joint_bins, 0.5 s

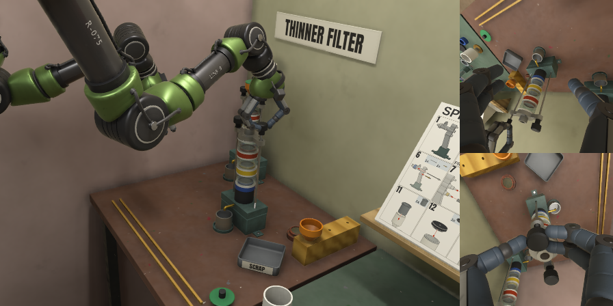R joints -18 20 94 -17 -78 -154, 621 -78 311, -1 1 -100, -99 17 1, 21, tips 0 -19 130, 12 19 130, -12 18 131. L joints -18 -11 126 -22 -91 -95, 445 100 288, 23 -40 -89, 47 84 -26, 90, tips 0 54 146, 12 -53 147, -12 -53 147. Torso joints 827. Base. Camera -16 -846 695, 52 74 -42, 83 -55 5

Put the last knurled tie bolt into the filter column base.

127 127 122 123 132 138 12 128 128 128 128 128 128 128 128 128 128 128 128 128 128 128 181 128 128 128 128 128 128 128 128 128 128 128 128 128
